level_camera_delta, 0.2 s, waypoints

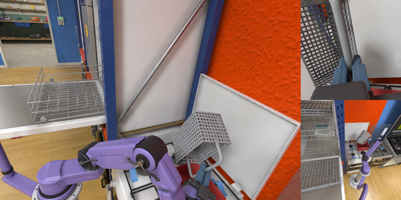R 234 487 409, 46 -26 85, 86 36 -36, 11. Camera 769, 3 47 88, 100 -7 0

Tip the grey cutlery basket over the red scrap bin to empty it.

R494493503496497497489
